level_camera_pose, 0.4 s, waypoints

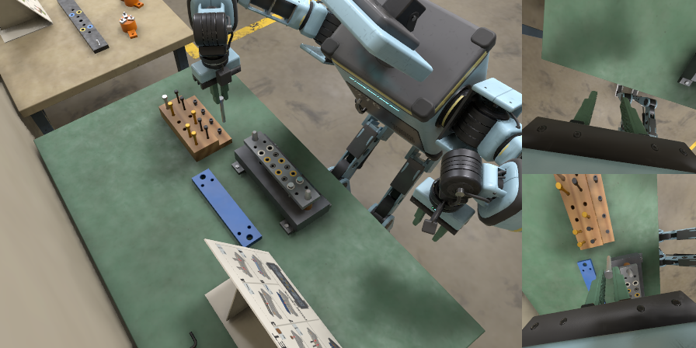R -129 795 792, 0 100 0, 82 0 57, 14. L 346 855 435, 0 100 -1, -65 1 76, 42. Base. Camera 1028, -2 82 57, 100 3 0
R468699448500600500582500557014 L586714359500600499435501576042 B500500500

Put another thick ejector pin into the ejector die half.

R498701432500600500582500557000
